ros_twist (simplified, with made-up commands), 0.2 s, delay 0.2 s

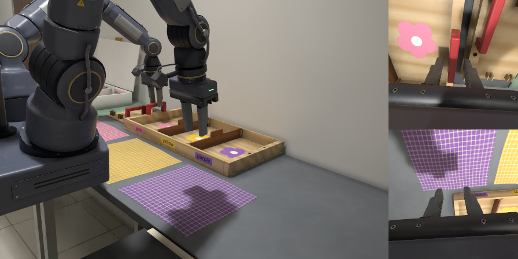R 318 -308 951, 19 0 -98, -1 100 0, 36. L 601 193 869, 15 -1 -99, -1 100 -1, 36. Base. Camera -217 -819 1192, 68 66 -31, 71 -70 6

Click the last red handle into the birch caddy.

right_twist: {linear: {x: 0.087, y: 0.218, z: -0.020}, angular: {x: 0.00, y: 0.00, z: 0.00}}
right_gripper: {position: 0.036}
left_twist: {linear: {x: -0.106, y: 0.060, z: 0.055}, angular: {x: 0.00, y: 0.04, z: 0.62}}
left_gripper: {position: 0.036}
cmd_vel: {linear: {x: 0.000, y: 0.000}, angular: {z: 0.00}}
